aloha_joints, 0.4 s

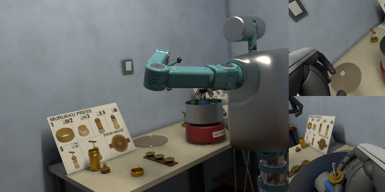R joints 94 56 -95 122 91 -27 53, 421 -46 230, -34 66 -67, 90 45 -1, 14, tips 9 27 102, 17 68 110, 6 45 63. L joints 113 71 -84 125 91 -67 48, 450 216 326, -7 -25 -97, -97 25 0, 25, tips 16 -19 106, 16 -75 108, 6 -43 74. Torso joints 284. Base. Camera -634 1283 528, 76 -64 -14, -65 -75 -10
[1.978, 1.233, -1.467, 2.179, 1.581, -1.168, 0.839, 0.26, 0.016, -0.019, 0.106, 0.016, -0.075, 0.108, 0.006, -0.043, 0.074, 1.636, 0.972, -1.663, 2.135, 1.586, -0.469, 0.922, 0.15, 0.009, 0.027, 0.102, 0.017, 0.068, 0.110, 0.006, 0.045, 0.063, 0.284, 0.000, 0.000, 0.000]

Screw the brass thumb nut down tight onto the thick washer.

[1.978, 1.233, -1.467, 2.179, 1.581, -1.168, 0.839, 0.26, 0.016, -0.019, 0.106, 0.016, -0.075, 0.108, 0.006, -0.043, 0.074, 1.635, 0.964, -1.667, 2.137, 1.560, -0.466, 0.944, 0.31, 0.015, 0.013, 0.107, 0.016, 0.075, 0.108, 0.006, 0.043, 0.070, 0.284, 0.000, 0.000, 0.000]
